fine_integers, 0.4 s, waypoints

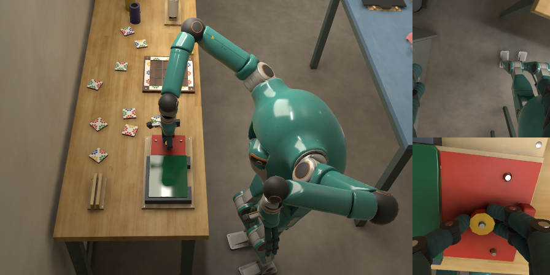R 450 -180 58, 0 -1 -100, -12 -99 1, 21, tips 0 -21 145, 12 14 146, -12 20 147. L 299 378 240, 0 0 -100, 0 -100 0, 126, tips 0 75 145, 12 -74 147, -12 -74 147. Base. Camera 768 955 1518, -25 -59 -77, -95 31 7
44976,-18050,5759,31291,-1923,-13,2062,0,-2061,14515,1151,1435,14639,-1151,1987,14682,29876,37820,23994,31408,6,2,12610,0,7514,14545,1152,-7409,14653,-1151,-7409,14653,0,0,0

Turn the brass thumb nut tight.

42477,-23564,10054,31397,-303,40,5474,0,-3745,14543,1152,3572,14621,-1151,3606,14691,29832,37802,24022,31411,6,11,12610,0,7514,14545,1152,-7409,14653,-1151,-7409,14653,14,-15,2
